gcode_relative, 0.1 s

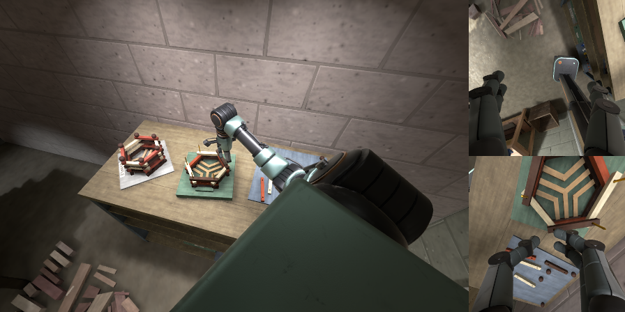R 498 -387 1057, 3 0 -100, 91 -42 3, 21, tips 0 -20 146, 12 19 147, -12 18 146. L 379 352 1441, 0 0 -100, 0 -100 0, 126, tips 0 75 145, 12 -74 147, -12 -74 147. Base. Head -45 50. Camera 108 -54 1683, 45 -45 -77, -71 -71 0

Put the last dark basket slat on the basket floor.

T1 G91 G1 X-7.8 Y-26.3 Z-4.3 A-0.2 B-0.1 C6.1 S21.0
